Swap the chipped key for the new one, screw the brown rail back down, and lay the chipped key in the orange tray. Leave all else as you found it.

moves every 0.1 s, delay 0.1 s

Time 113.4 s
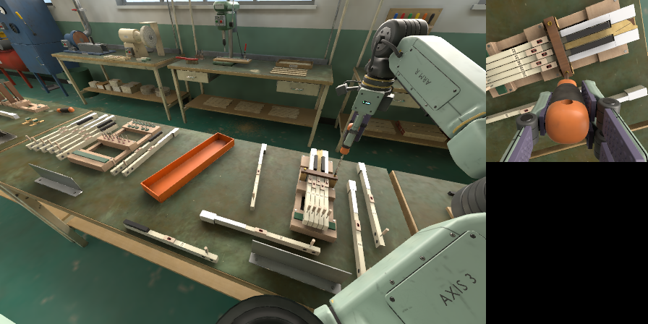C541 R582573364500600500554500584031e581543279

R500502497500441500500
R500502497500442500500
R501502497500442500500e502500497
R501502499499442500500
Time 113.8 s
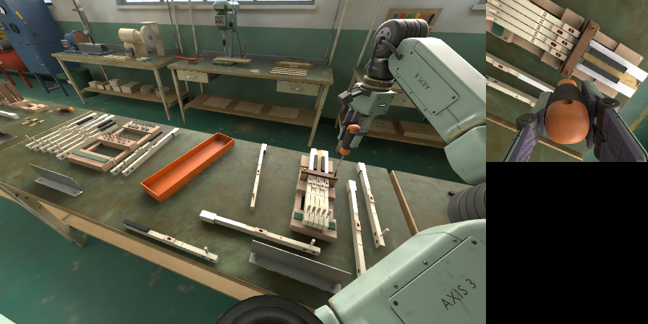C541 R581573363500600501474499596031e583546279

R502502498500446500500e501500499
R501502499500465500500
hold
hold
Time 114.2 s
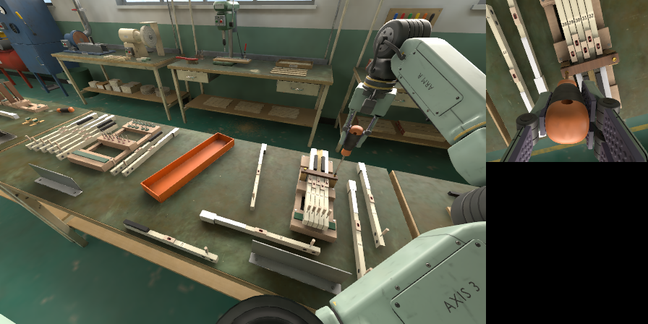C541 R582573362500600501418500557031e583546278

hold
R500493501500506500500
R497486503501511500500
R481487512
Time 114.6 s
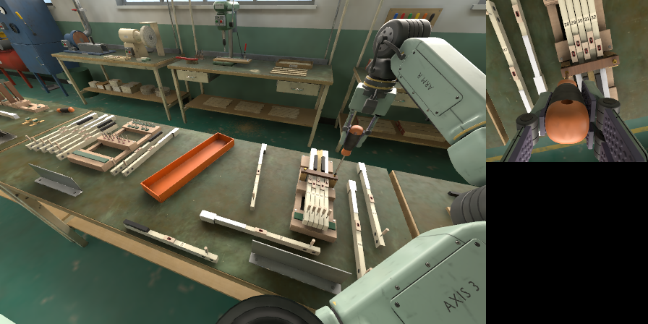C541 R582573362500600500418500557031e582545278

R464495521501500499500
R453501526501495498500
R451503528501494499500
R449502527502494499500
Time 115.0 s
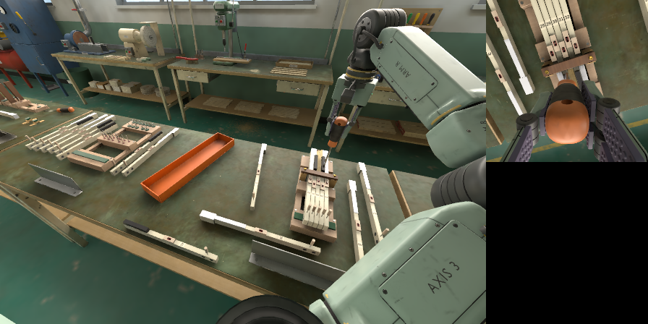C541 R569570370502600502420500560031e578543286

R449503528502495499500
R451503528502494500500
R449503529502494500500
R450503527502494499500
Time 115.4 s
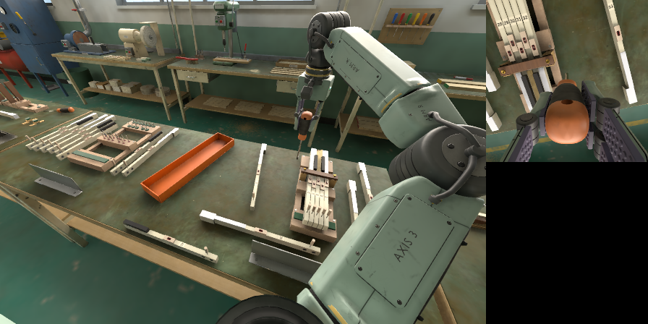C541 R548571382503600504415500553031e569542298

R449503528502494499500
R451502528502495500500
R450503530501494500500
R449503529502494499500
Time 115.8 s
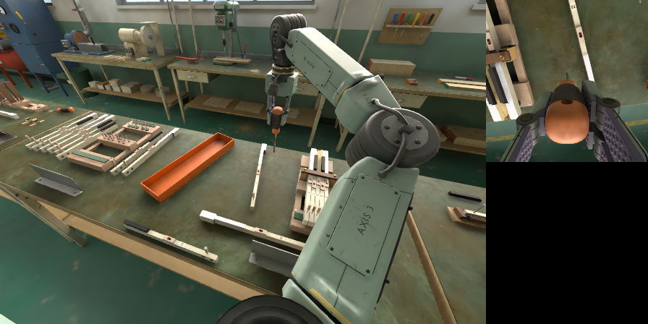C541 R527572393503600506411500546031e556542311

R449503529502494499500
R450504527502494499500
R454507523503495499500
R463513515505495499500
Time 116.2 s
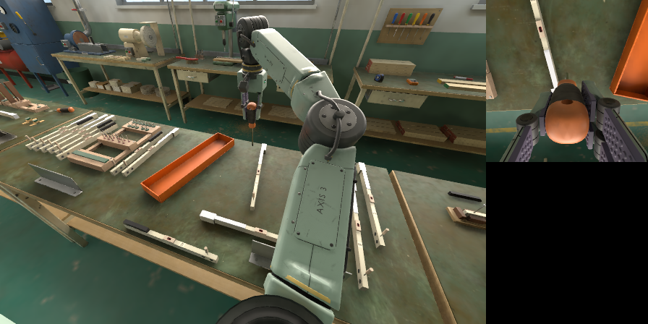C541 R506574406504600508408500538031e536543323

R473518508507496498500
R483526498510497497500
R489531491512498496500
R493534486512498496500
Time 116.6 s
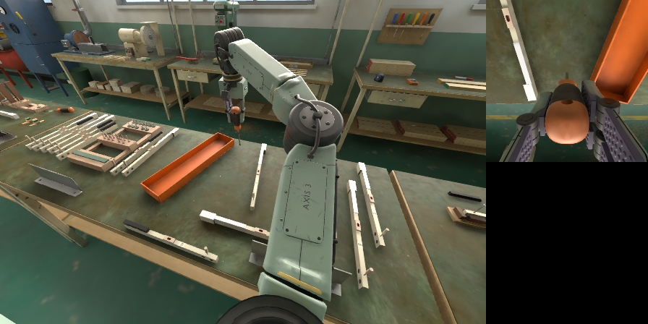C541 R493581410507598518406500533031e534546324

R495533485511498497500
R499522489507498499500
R500508496502499500500
R500499500
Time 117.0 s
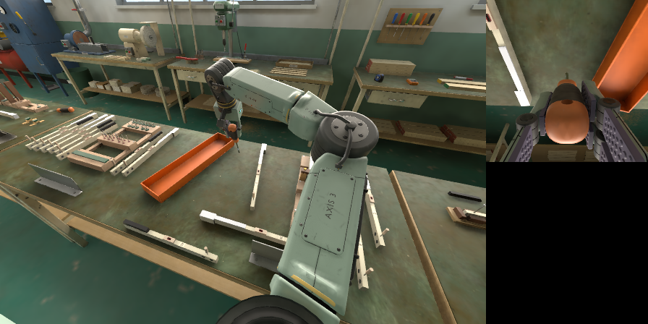C541 R491594404511594533405500530031e547549320

hold
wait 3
R500499500
hold
hold
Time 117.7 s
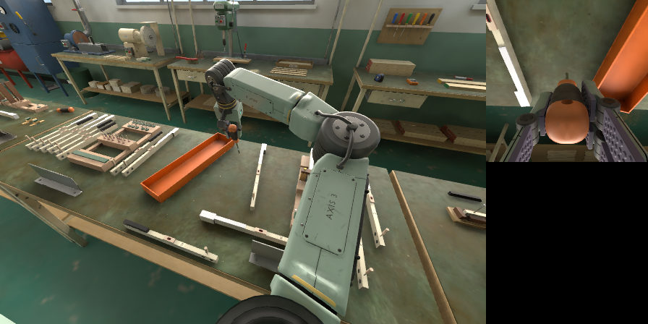C541 R491594404510594533405500530031e547549320

hold
R500503499
R500506500500500500505
R501505500
R500503498
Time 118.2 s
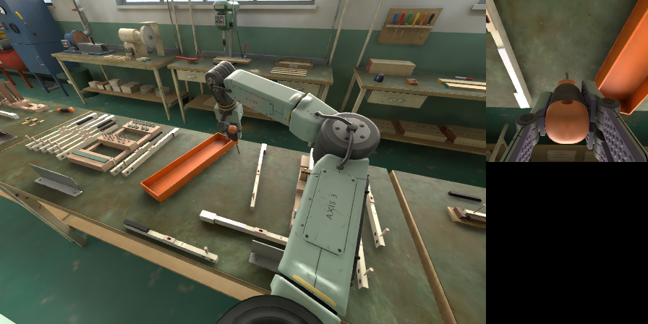C541 R491595404510594533405500530031e547549320

R497504489498500501500
R493508480496500501500
R493511476494500502500
R493514477493500502500
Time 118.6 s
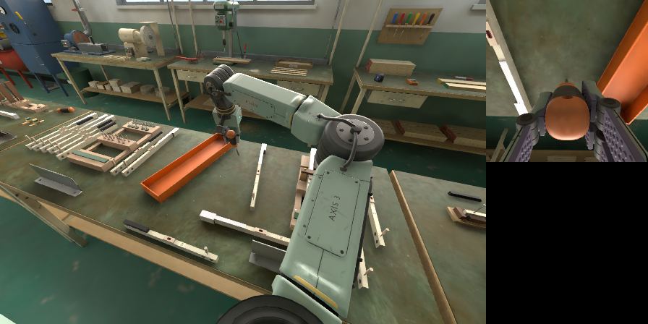C541 R489598399509595530405500530031e548550319

R493516477493500502500
R493517477494500502500
R494518479494500502500
R494519480494500502500
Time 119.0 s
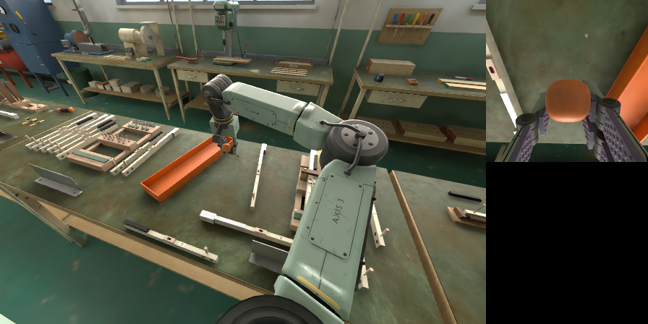C541 R486604389506597521405500530031e551552319

R495521484493500502500
R495522485493500502500
R495523485494500502500
R495524487494500502500
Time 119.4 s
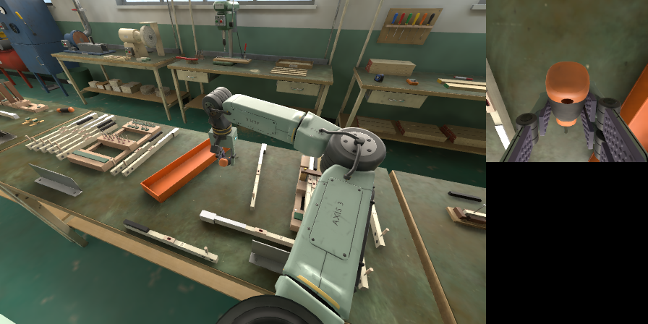C541 R484613382504599513405500530031e553556319

R496524489494500502500
R497524490494500502500
R498525492494500502500
R498524494494500502500
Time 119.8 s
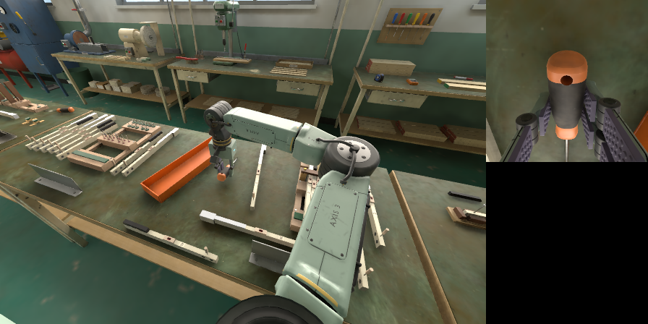C541 R483623377501600504405500530031e554562320

R498515497
R499506498
hold
hold
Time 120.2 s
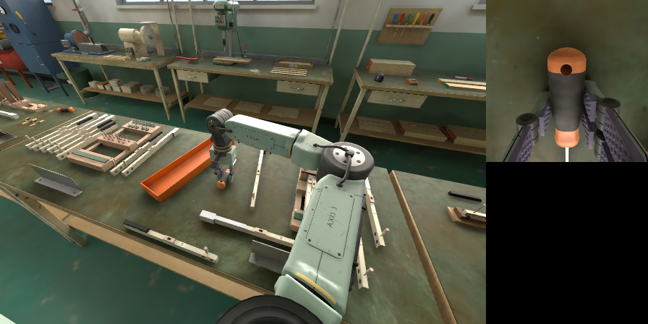C541 R482629376500600500405500530031e554566321

R500499501500500500515
hold
hold
hold
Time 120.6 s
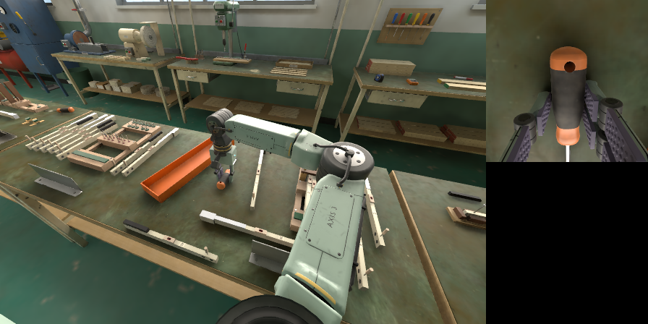C541 R482629376500600500405500530038e553566321

hold
hold
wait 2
R500479500
R502459500500501500486
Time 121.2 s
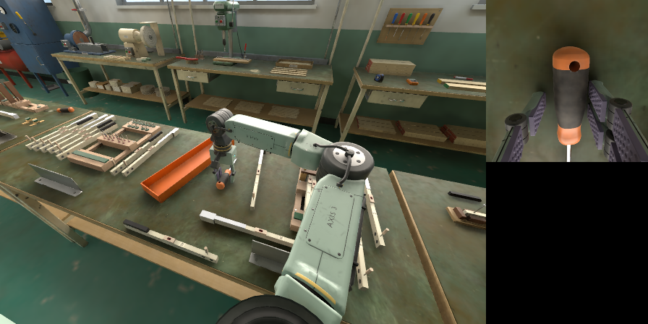C541 R482629376500600500405500530046e553566321

R512453499500506500500
R526462498500513500500
R543472498500524500500
R554482497499532500500
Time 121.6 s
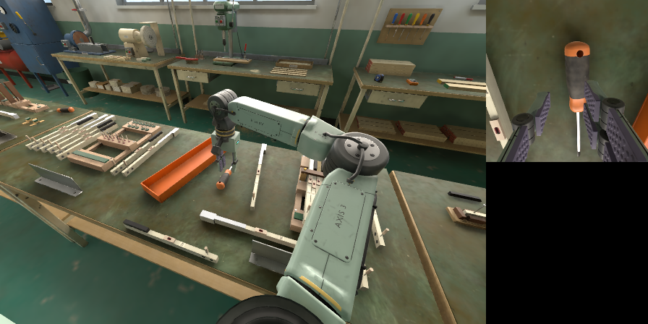C541 R487612376500600501408500539033e556558317

R561487496499536500500
R563488496500537500500
R564487496500537500500
R565487497499537500500
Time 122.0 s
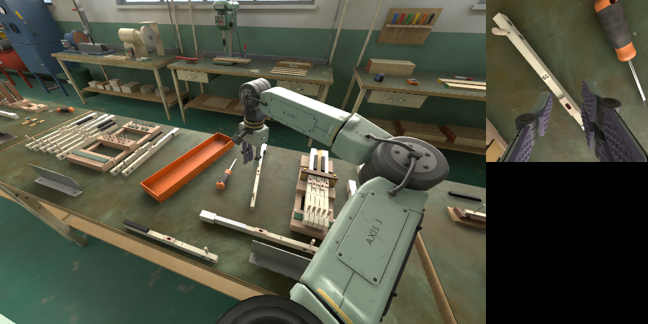C541 R511605374500600501437499578032e569553305

R565488497499536499500
R564488496500536499500
R563488496500536499500
R562490496500536500500
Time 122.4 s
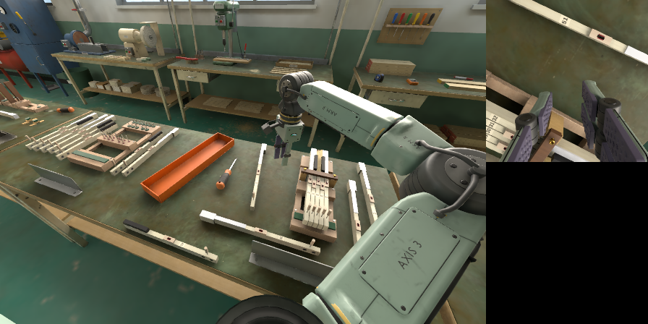C541 R538600373500600500485500599032e577549292

R547501497500530500500
R533511498500524500500
R515511500500513499500
hold
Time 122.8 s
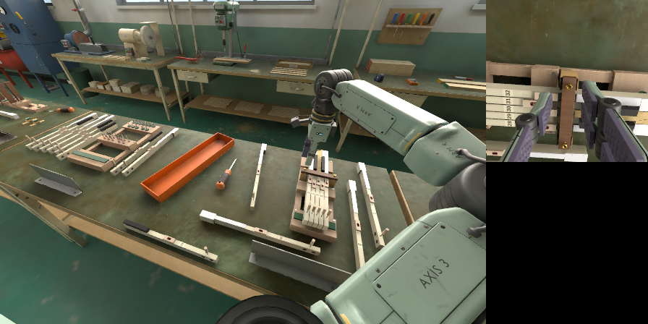C541 R559599371499600500530500595032e581549284

hold
hold
hold
hold
R500501500
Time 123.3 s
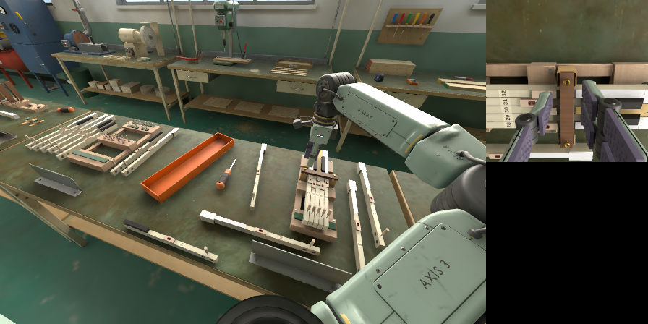C541 R560600371500600500534499594032e581549284

hold
R500501500
hold
hold
R499517500
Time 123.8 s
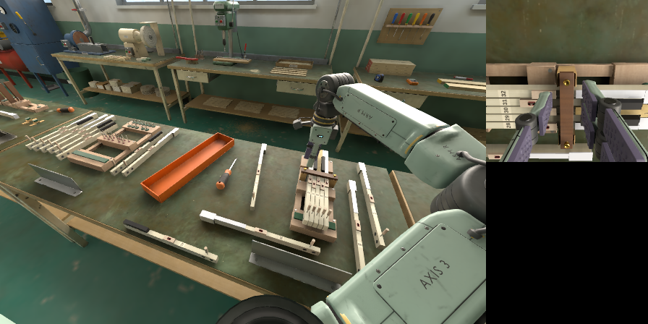C541 R560601372500600500534499594032e581549284

R499532500
R500531500
R500518500
hold
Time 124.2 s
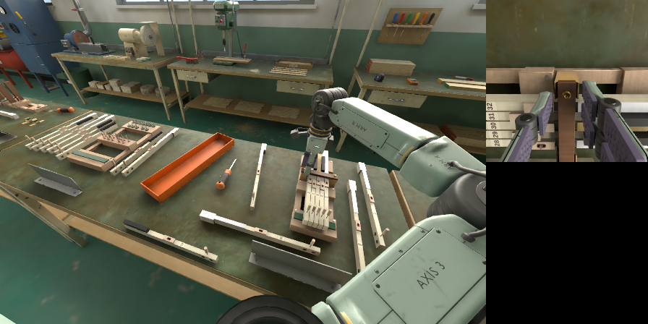C541 R560611371500600500534500594032e583553284

R500502500
hold
R500500500500500500477
hold
hold
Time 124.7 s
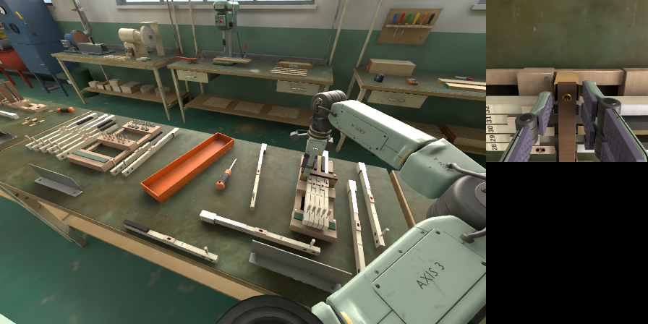C541 R560612372500600500534499594031e583554284

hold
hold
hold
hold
